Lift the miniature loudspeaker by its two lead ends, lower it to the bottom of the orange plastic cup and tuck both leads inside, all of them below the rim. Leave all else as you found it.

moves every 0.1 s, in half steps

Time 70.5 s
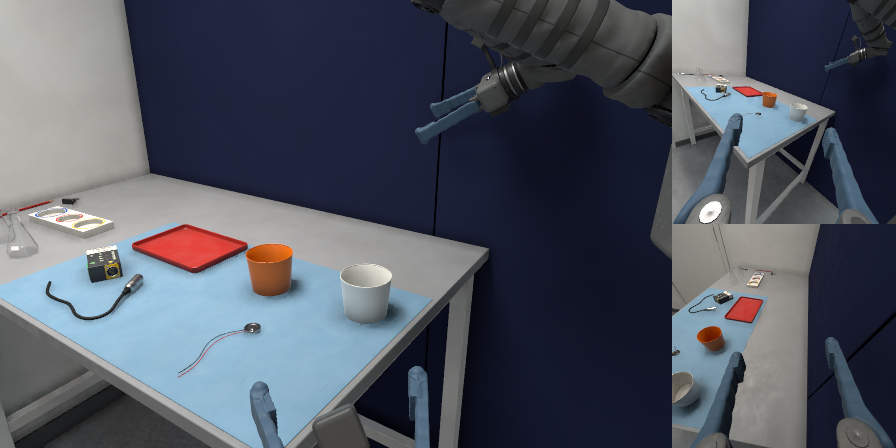C520 R542543510424550542535478591124e531480435 L496573343489507599599498511124e578594253

hold
R489500498503494499500
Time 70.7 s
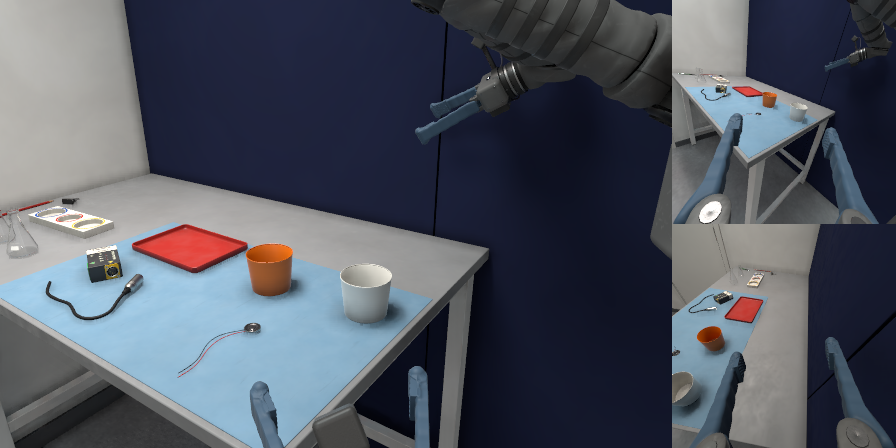C520 R542543510424550542535478591124e531480435 L496573343489507599599498511124e578594253

R473502495508486495500
R443504489514470492500
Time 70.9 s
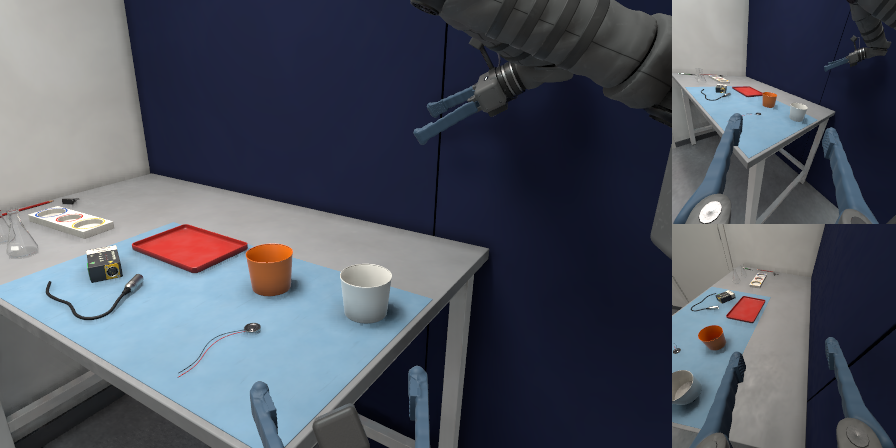C520 R540543510423550539531476592124e531480434 L496573343489507599599498511124e578594253

R416508484521458489500
R394514478526448488500e481538470
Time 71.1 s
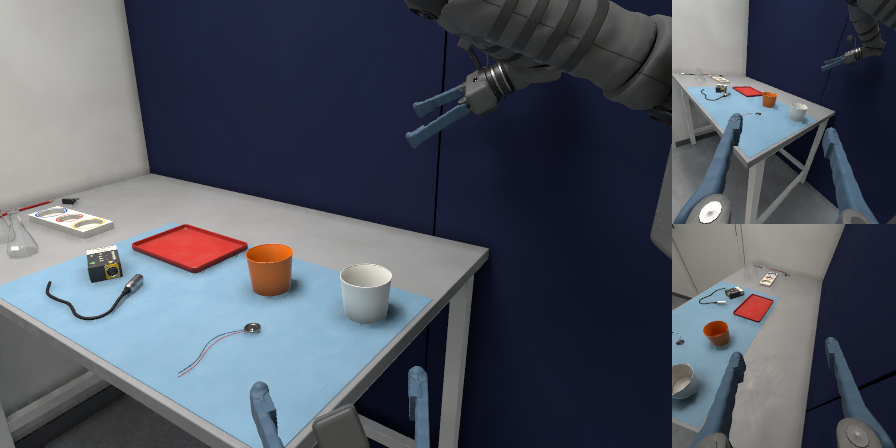C520 R533544509420550533519470593124e530482433 L496573343489507599599498511124e578594253

R383518474530442485500e477548465
R380522467532440486500e477554460
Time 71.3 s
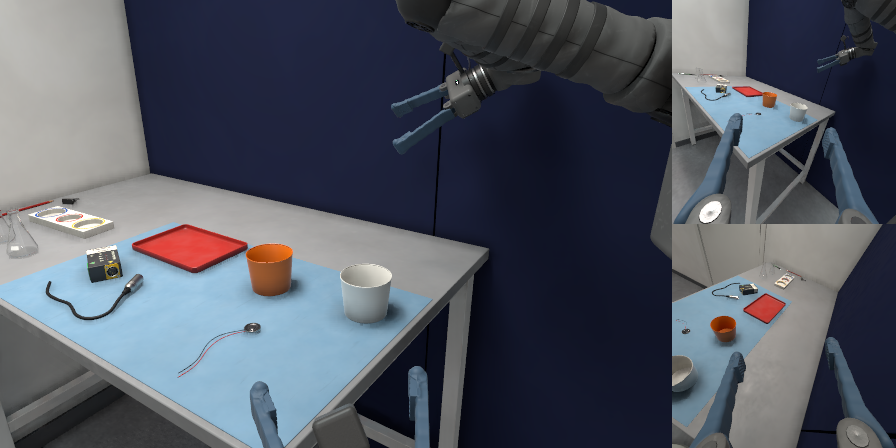C520 R523545506417551523502461592124e528486430 L496573343489507599599498511124e578594253

R377526461532440486500e478556459
R375528455531440488500e480558455
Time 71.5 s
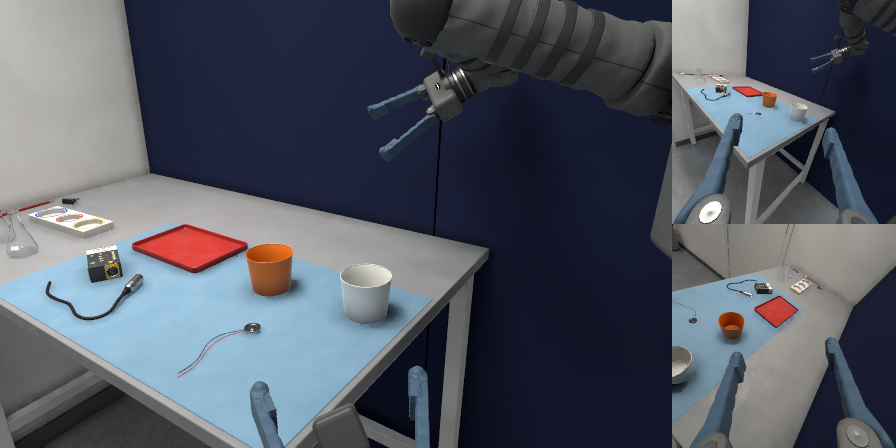C520 R513547503416553514485453587124e526490426 L496573343489507599599498511124e578594253

R374532450530440485500
R375532443530442485500
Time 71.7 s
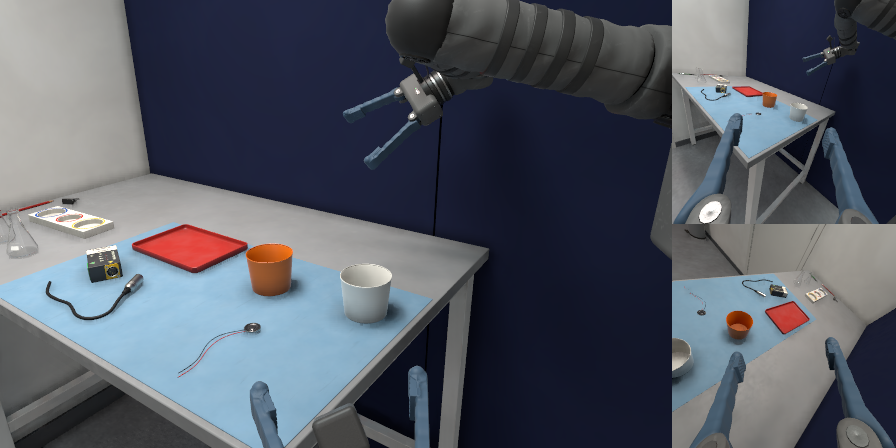C520 R506549500417555506473449581124e525495423 L496573343489507599599498511124e578594253

R378534436530442485500
R380536428530442485500
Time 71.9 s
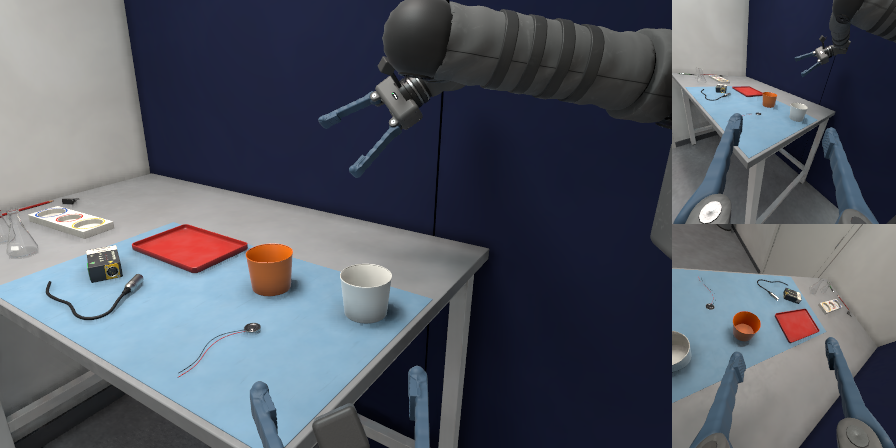C520 R496552495419558498457444571124e523500418 L496573343489507599599498511124e578594253

R383538423529440487500
R389540417529440487500
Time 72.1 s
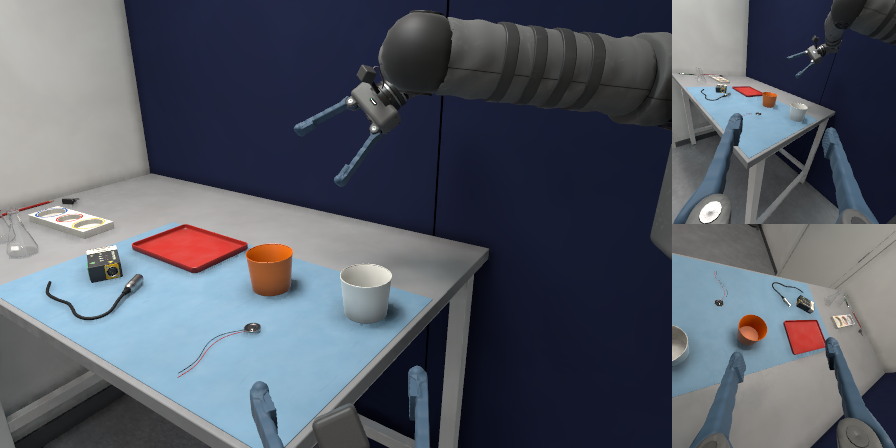C520 R486555489423562489444441558124e523505414 L496573343489507599599498511124e578594253

R393540410531442488500
R399542404532442486500e500564449
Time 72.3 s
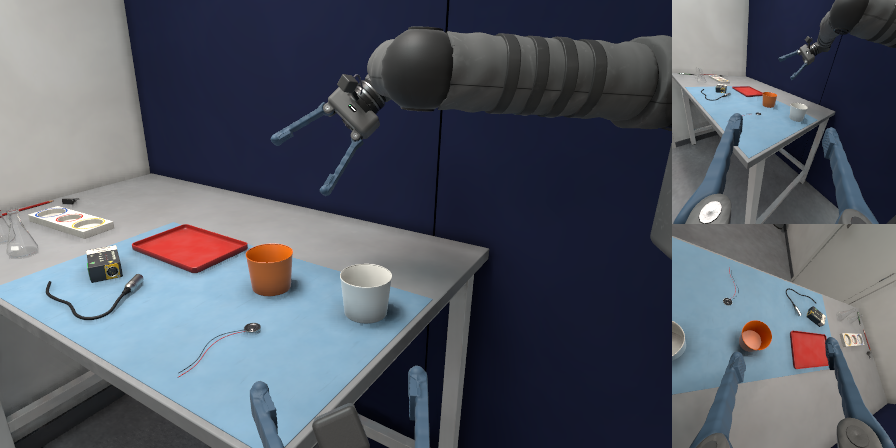C520 R475559480429568480431439538124e522509411 L496573343489507599599498511124e578594253

R406544401532442486500e503564453
R414546399530442485500e504560458
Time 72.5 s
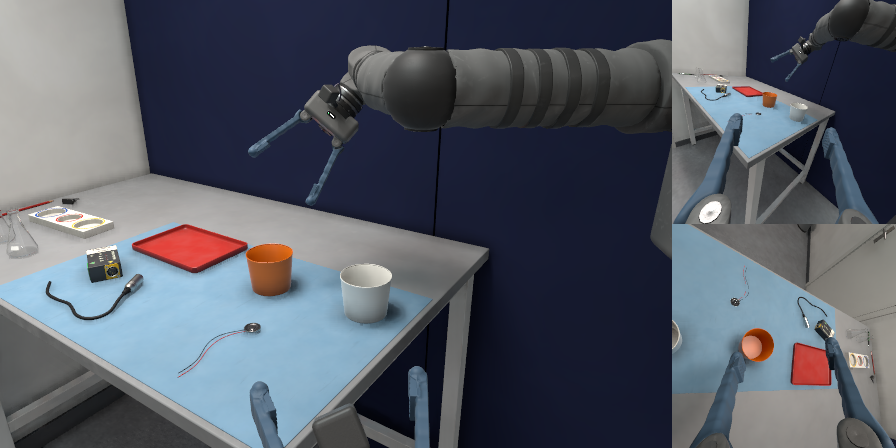C520 R467562472436573475423439520124e523514407 L496573343489507599599498511124e578594253

R420546396529442487500e507570465
R428548396529442487500e511600474
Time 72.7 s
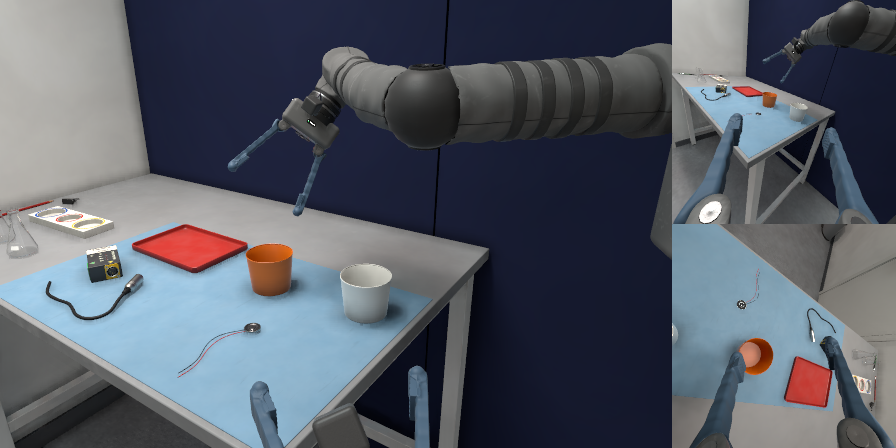C520 R461566464443577471419442502124e523519404 L496573343489507599599498511124e578594253

R436552394529440487500e516612482
R443556393530440485500e519602488
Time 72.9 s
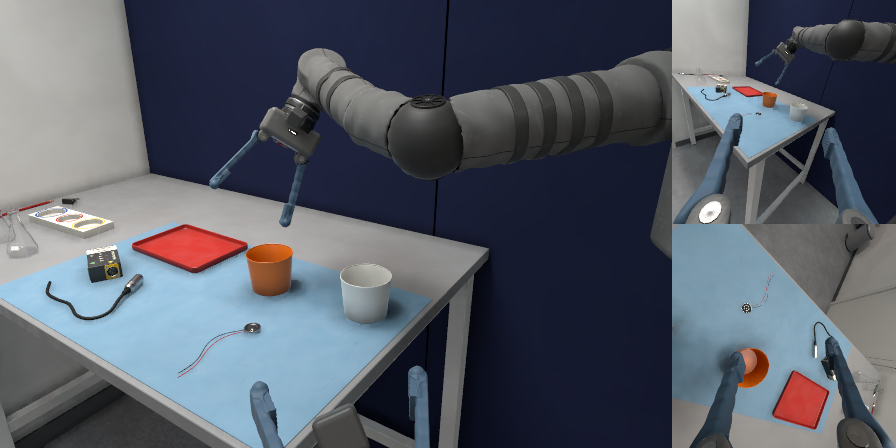C520 R456570455452582470418446483124e524528402 L496573343489507599599498511124e578594253

R451558391529440487500e517578491
R457558397529440487500e516560493
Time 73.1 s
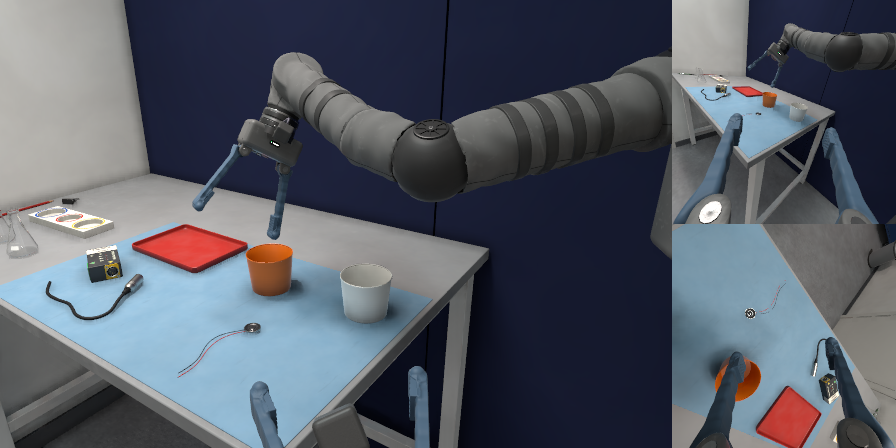C520 R451575446461587469420451465124e525536401 L496573343489507599599498511124e578594253

R462560400529440487500e514548497
R466562405529442487500
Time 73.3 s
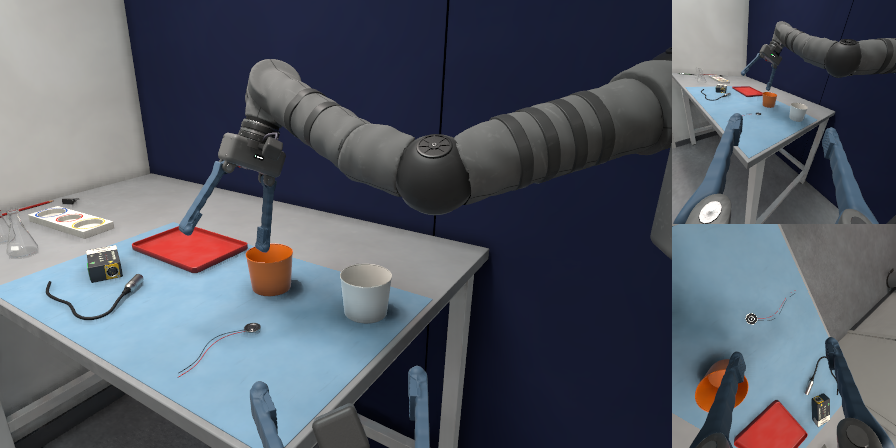C520 R448580438470591471426458448124e527540401 L496573343489507599599498511124e578594253

R470564407529442487500
R477558423526448488500
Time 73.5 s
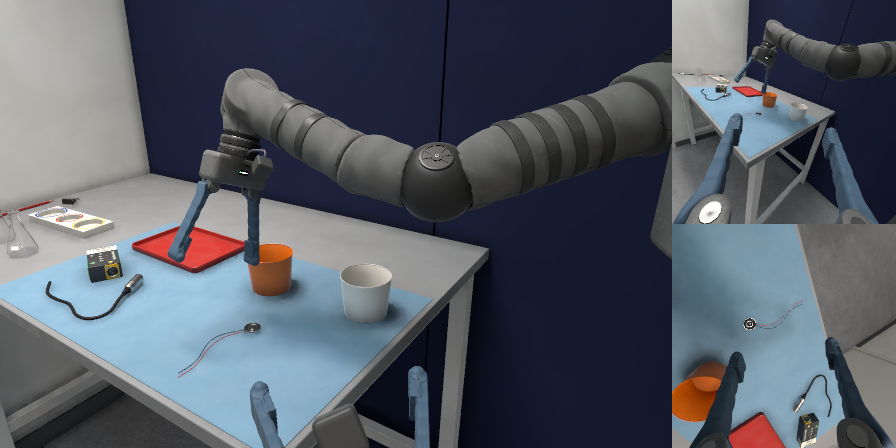C520 R446585431478594474434466433124e527542401 L496573343489507599599498511124e578594253

R482548440520458491500
R489532463513472494500
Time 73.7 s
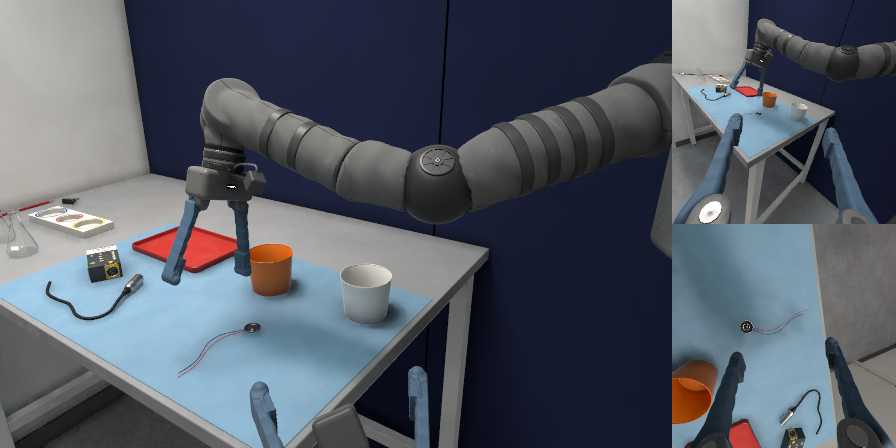C520 R445589426484596478441473424124e527543402 L496573343489507599599498511124e578594253

R495518481
hold
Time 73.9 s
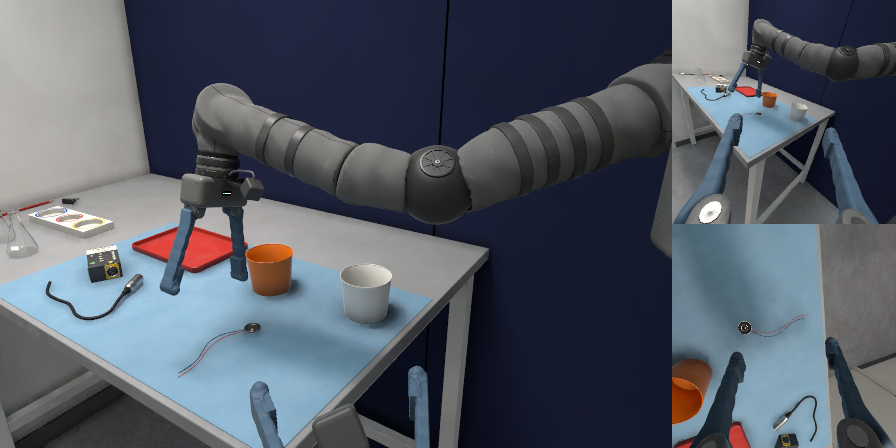C520 R444590424485597479444474421124e527543402 L496573343489507599599498511124e578594253

hold
hold
R493512484500500500460
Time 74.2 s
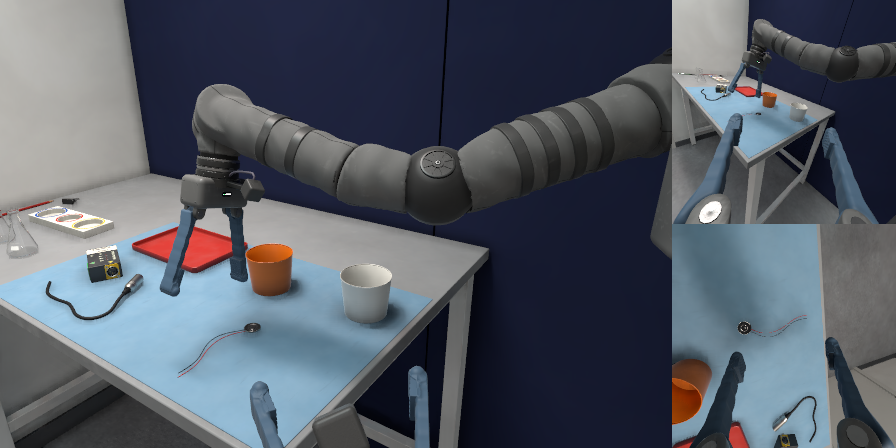C520 R444590424485597479445474421124e527543402 L496573343489507599599498511124e578594253

R485524470500498500460
R477542449500498500460e505520508
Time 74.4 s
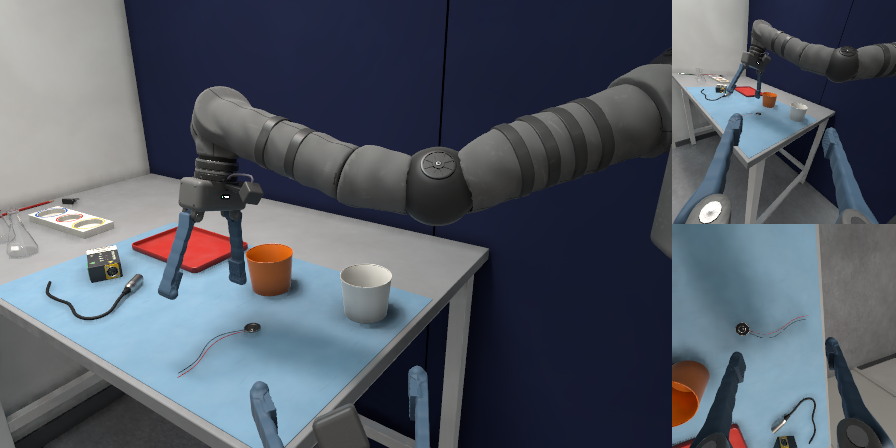C520 R443592422485597479445474421119e528544402 L496573343489507599599498511124e578594253

R472554439500498500460e506524513
R471568436499498502479
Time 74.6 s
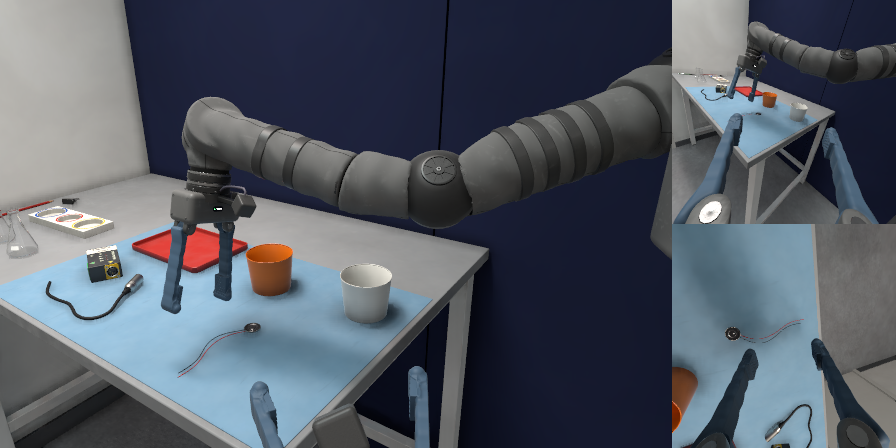C520 R441595418486597479445475420083e528545403 L496573343489507599599498511124e578594253

R473574440499498502500
R480570455
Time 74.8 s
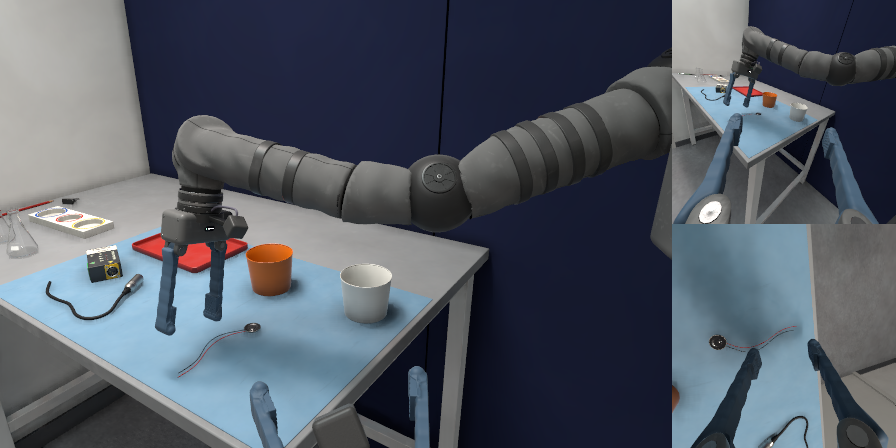C520 R439601413486597479446475420074e528547404 L496573343489507599599498511124e578594253

R487558471
R494540487
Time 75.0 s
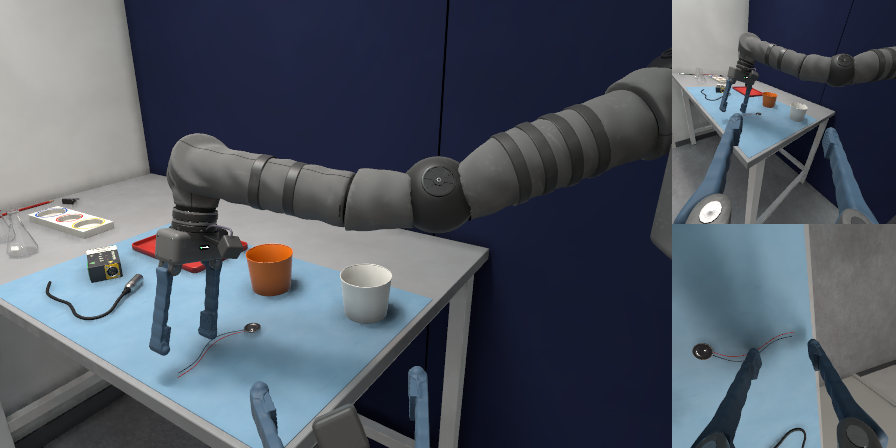C520 R438606410486597479446475420074e528548405 L496573343489507599599498511124e578594253

hold
R498506499
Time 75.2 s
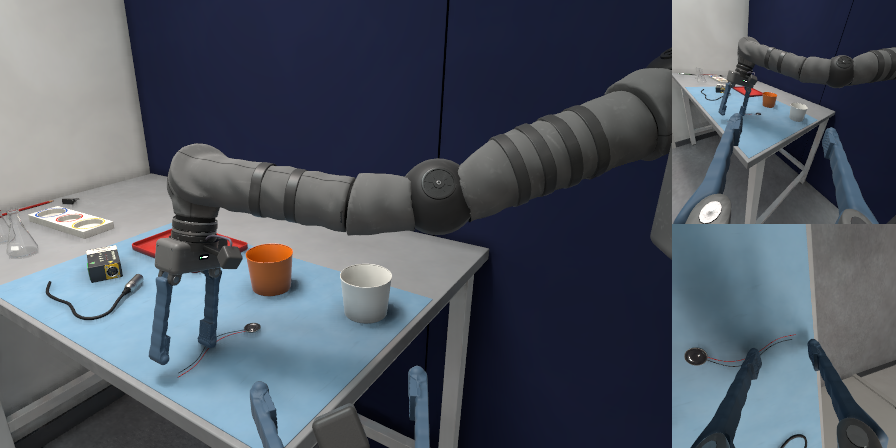C520 R438609409486597479446474420074e529549406 L496573343489507599599498511124e578594253

hold
hold
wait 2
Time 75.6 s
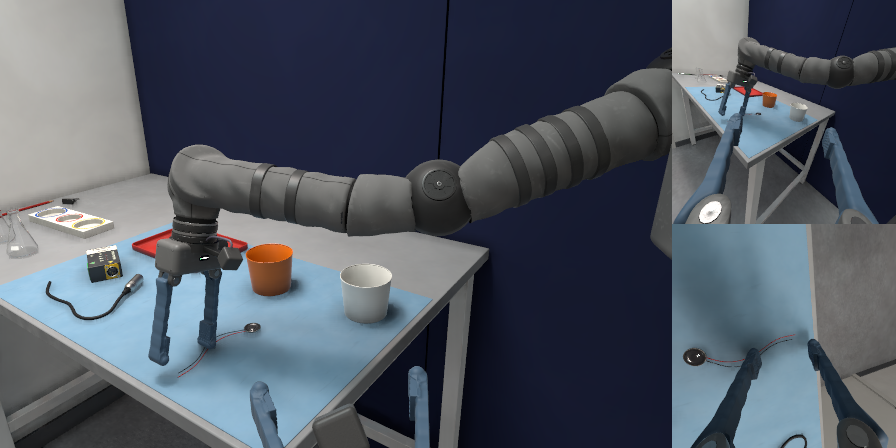C520 R437609409485597478446474420074e529549406 L496573343489507599599498511124e578594253

R500502500
R500504500
R500506500
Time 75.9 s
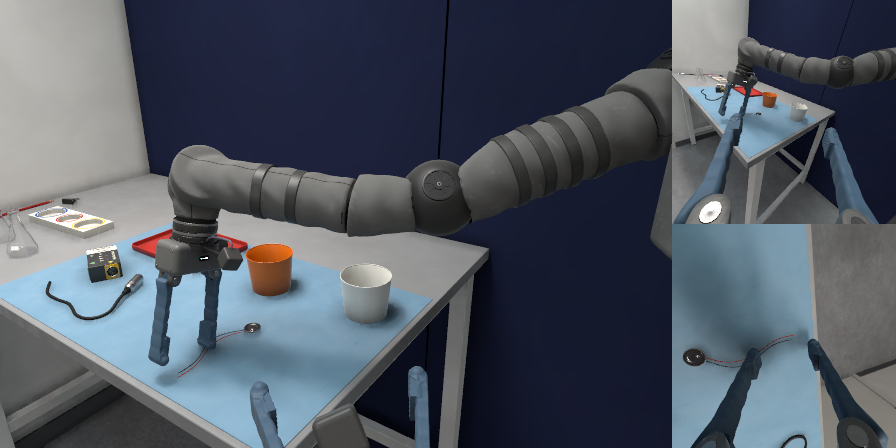C520 R437609409485597478446474420074e529549406 L496573343489507599599498511124e578594253

R500506500
R500506500
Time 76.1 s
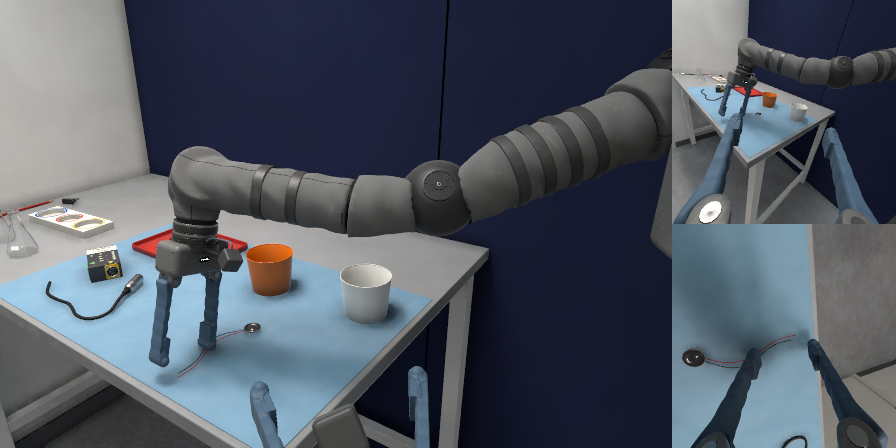C520 R437610409485597479446474420074e529549406 L496573343489507599599498511124e578594253

R500506500
R500506500
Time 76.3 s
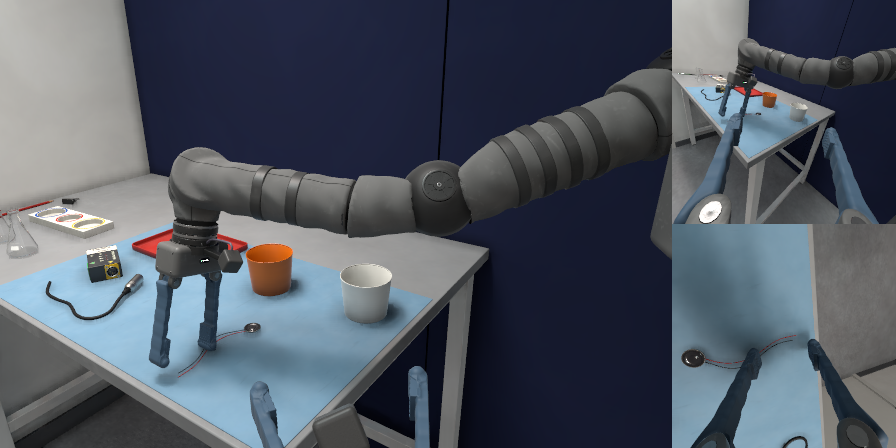C520 R437610409485597479446474420074e529549406 L496573343489507599599498511124e578594253

R500508500
R500500500
